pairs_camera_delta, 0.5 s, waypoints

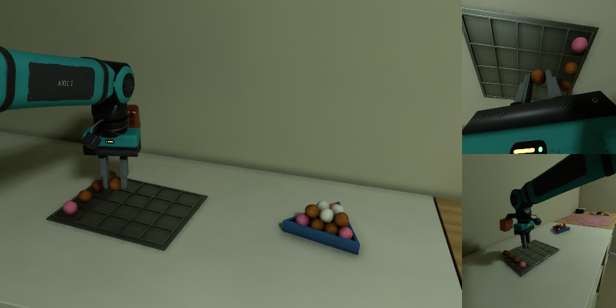R -252 61 1002, -5 90 43, -100 -4 -3, 27. Camera 558, 5 -91 -42

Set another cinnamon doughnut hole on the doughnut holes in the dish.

position x=+211 y=-13 z=-20 rotation rx=-0.8 ry=+10.8 rz=+4.8 grip=-1
